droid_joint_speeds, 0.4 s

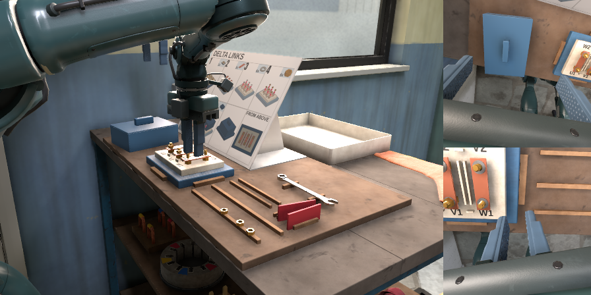R joints 104 17 -109 96 -78 74 61, 437 -24 101, 0 0 -100, 26 -97 0, 23. L joints 108 52 -89 83 -81 106 -147, 498 321 266, 0 0 -100, 0 -100 0, 110. Torso joints 388. Base. Camera 79 -711 355, 50 81 -31, 85 -53 0

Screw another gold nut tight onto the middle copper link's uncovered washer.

[0.01, 0.46, -0.03, 0.34, -0.13, 0.01, -0.82, 0.79, 0.00, 0.00, 0.00, 0.00, 0.00, 0.00, 0.00, 0.00, 0.000, 0.000, 0.000, 0.000]
